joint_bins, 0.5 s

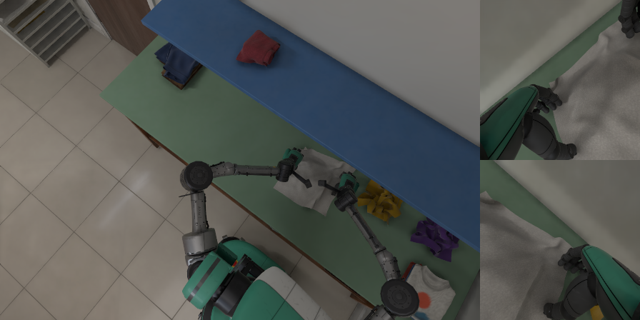R joints 117 14 -122 80 70 -49 77, 651 -10 24, 0 0 -100, 100 5 0, 69, tips 15 5 124, 21 89 125, 4 89 125, -13 90 122, -27 91 109. L joints 119 49 -122 103 59 -51 72, 607 199 23, -1 0 -100, -100 -4 1, 70, tips 14 -4 124, 21 -89 125, 4 -89 125, -13 -90 122, -27 -92 108. Torso joints 165. Base. Camera 218 193 1219, 21 17 -96, 60 -80 0

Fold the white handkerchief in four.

126 128 128 127 126 129 129 185 128 128 128 128 128 128 128 128 128 128 128 128 128 128 128 126 129 128 129 122 130 132 186 128 128 128 128 128 128 128 128 128 128 128 128 128 128 128 128 128 128 128
